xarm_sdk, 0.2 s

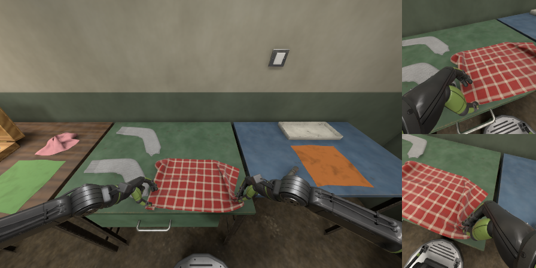R 347 -157 861, -21 46 -86, 97 0 -24, 0, tips 15 38 125, 23 49 125, 7 48 126, -10 43 56, -22 41 51. L 352 201 864, -9 -50 -86, -99 -1 10, 48, tips 15 -15 124, 24 -78 125, 6 -78 125, -10 -41 66, -21 -39 60. Base. Head 0 41. Camera 105 0 1411, 75 0 -66, 0 -100 0
right.set_servo_cartesian([346.7, -157.3, 861.2, -164.7, -26.3, 82.8])
right.set_gripper_position(0)
right.move_thumb(15.4, 37.7, 125.1)
right.move_index(23.5, 49.0, 125.3)
right.move_middle(6.9, 48.2, 125.5)
right.move_ring(-9.7, 42.7, 56.0)
right.move_little(-21.7, 41.5, 51.0)
left.set_servo_cartesian([351.9, 201.4, 863.5, 173.2, -29.5, -86.1])
left.set_gripper_position(423)
left.move_thumb(15.2, -15.3, 124.1)
left.move_index(24.0, -78.1, 125.3)
left.move_middle(6.5, -78.1, 125.1)
left.move_ring(-9.9, -40.5, 65.7)
left.move_little(-21.0, -39.0, 59.6)
base.move(0.0, 0.0, 0.0)
head.move(0.0, 41.0)

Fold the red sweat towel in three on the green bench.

right.set_servo_cartesian([346.2, -157.3, 861.6, -164.5, -27.1, 82.7])
right.set_gripper_position(3)
right.move_thumb(16.9, 55.7, 118.9)
right.move_index(20.8, 40.1, 122.0)
right.move_middle(5.6, 41.0, 121.9)
right.move_ring(-9.8, 42.9, 55.8)
right.move_little(-21.1, 40.7, 51.7)
left.set_servo_cartesian([358.0, 195.8, 889.3, 173.8, -29.0, -87.6])
left.set_gripper_position(424)
left.move_thumb(15.2, -15.4, 124.1)
left.move_index(24.9, -78.5, 125.8)
left.move_middle(6.5, -78.5, 124.8)
left.move_ring(-9.9, -39.9, 66.1)
left.move_little(-20.7, -38.9, 59.7)
